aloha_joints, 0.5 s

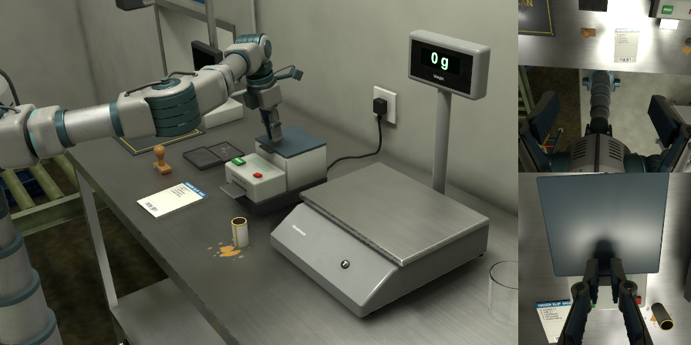R joints 98 35 -94 70 -91 84 -143, 640 -255 163, 17 -1 -98, -3 -100 0, 13. L joints 149 -1 -125 58 -26 99 -134, 453 -13 474, 0 0 -100, 0 -100 0, 96. Torso joints 407. Camera -101 -1403 783, 46 76 -47, 83 -55 -8
[2.595, -0.021, -2.188, 1.019, -0.448, 1.736, -2.343, 1.00, 1.713, 0.619, -1.648, 1.229, -1.583, 1.458, -2.504, 0.13, 0.407]

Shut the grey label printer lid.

[2.595, -0.021, -2.188, 1.021, -0.449, 1.734, -2.342, 1.00, 1.831, 0.699, -1.601, 1.393, -1.535, 1.592, -2.424, 0.86, 0.407]
